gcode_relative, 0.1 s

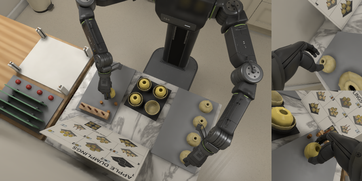R 580 -193 51, 0 0 -100, 94 35 0, 51, tips 13 8 105, 20 72 106, 5 72 105, -8 34 53, -18 33 48. L 711 306 85, 0 0 -100, -94 34 0, 33, tips 12 -16 105, 20 -62 105, 5 -62 105, -8 -34 56, -18 -33 51. Base. Camera 839 145 1017, -31 -20 -93, -44 90 -5

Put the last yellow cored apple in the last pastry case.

T1 G91 G1 X-0.1 Y0.2 Z4.3 A0.0 B0.0 C0.0 S35.6
T1 M100 (thumb) -0.5 1.5 -0.8
T1 M100 (index) 0.0 -0.9 -0.5
T1 M100 (middle) 0.0 -1.4 -0.5
T2 G91 G1 X0.0 Y0.0 Z0.0 A0.0 B0.0 C0.0 S33.1
